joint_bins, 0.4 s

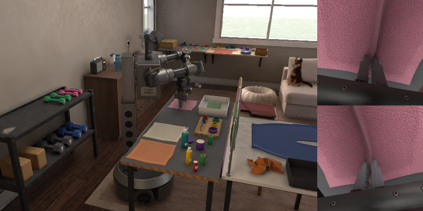R joints 98 -19 -112 106 -64 1 145, 329 85 16, 0 0 -100, 93 -36 0, 7. L joints 100 33 -122 131 -64 -10 72, 388 233 15, 0 0 -100, -93 36 0, 7. Torso joints 651. Base. Camera 24 -2167 906, 5 93 -36, 100 -5 1

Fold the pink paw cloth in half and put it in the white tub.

133 129 134 132 125 132 131 18 135 129 131 134 125 134 134 17 128 128 128 128
